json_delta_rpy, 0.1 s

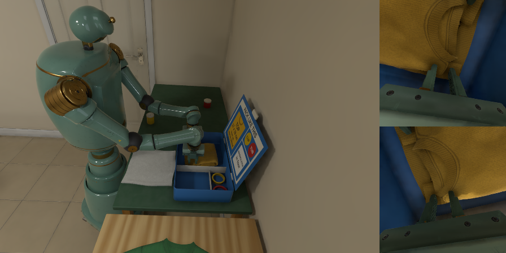R 527 -84 788, 2 11 -99, 100 -4 1, 27. L 522 54 788, 3 -10 -99, -100 -2 -3, 27. Base. Camera 473 -859 1597, 3 80 -59, 100 1 5

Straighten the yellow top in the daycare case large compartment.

{"right": {"position": {"x": -0.3, "y": 0.3, "z": -0.7}, "rotation": {"roll": -0.2, "pitch": -0.7, "yaw": 0.0}}, "left": {"position": {"x": -0.2, "y": -0.3, "z": -0.7}, "rotation": {"roll": -0.1, "pitch": -0.7, "yaw": 0.0}}}
